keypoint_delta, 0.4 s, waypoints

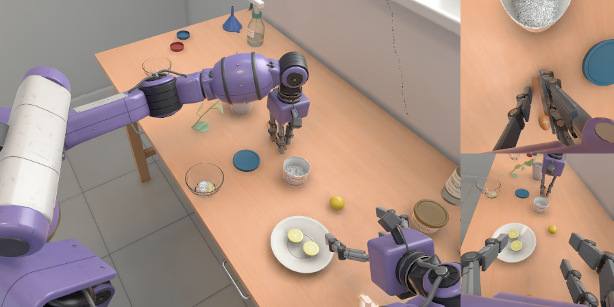R 256 663 387, -22 62 75, 96 0 28, 105. L 157 798 777, 0 100 0, -93 0 -38, 22. Camera 818, 0 74 67, 100 0 0

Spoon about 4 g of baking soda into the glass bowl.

R500500500 L500503500514500506486500494
